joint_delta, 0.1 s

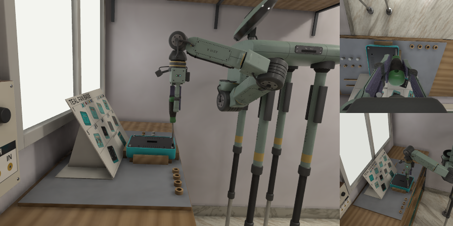R joints -102 112 66 109 62 104 -17, 530 273 1005, -1 1 -100, -4 100 1, 31. Torso joints 586. Base. Camera 600 1152 1144, -5 -98 -19, -100 5 6

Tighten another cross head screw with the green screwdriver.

R497505506497490492200492 B500500500
